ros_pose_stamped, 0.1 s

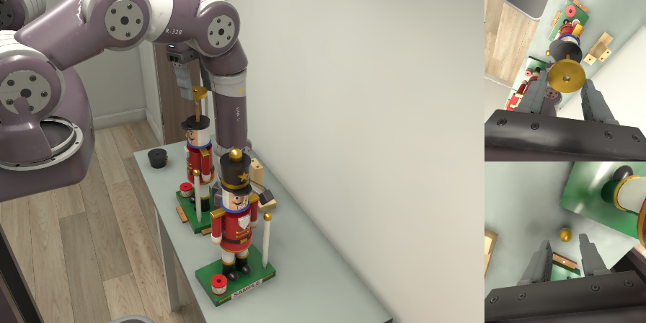R 409 -130 59, 0 -1 -100, -75 -66 1, 42. L 383 2 362, 6 -14 -99, 93 37 1, 52. Base. Camera 116 -797 780, 34 73 -59, 91 -42 1
right_pose: {position: {x: 0.4085, y: -0.1302, z: 0.0587}, orientation: {x: 0.910, y: -0.414, z: 0.001, w: 0.005}}
right_gripper: {position: 0.0424}
left_pose: {position: {x: 0.3828, y: 0.0017, z: 0.3619}, orientation: {x: 0.561, y: 0.824, z: -0.040, w: 0.065}}
left_gripper: {position: 0.0518}
base: {forward: 0.0000, left: 0.0000, turn_left: 0.000}

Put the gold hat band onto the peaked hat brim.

right_pose: {position: {x: 0.4084, y: -0.1302, z: 0.0588}, orientation: {x: 0.910, y: -0.414, z: 0.001, w: 0.005}}
left_pose: {position: {x: 0.3839, y: 0.0008, z: 0.3552}, orientation: {x: 0.561, y: 0.824, z: -0.038, w: 0.065}}
left_gripper: {position: 0.0478}
